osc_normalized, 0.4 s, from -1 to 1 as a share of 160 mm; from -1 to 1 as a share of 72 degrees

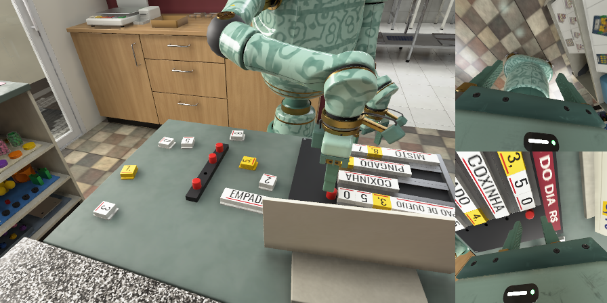R 574 -353 925, 2 1 -100, 67 -74 1, 39. L 345 44 733, 0 0 -100, 0 -100 0, 110. Base. Camera 880 -706 1312, -75 31 -58, 42 91 -6

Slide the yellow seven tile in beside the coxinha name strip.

[-0.313, -0.378, 0.027, 0.002, 0.001, -0.354, 0.09, 0.000, 0.000, 0.000, 0.000, 0.000, 0.000, -1.00, 0.000, 0.000, 0.000]
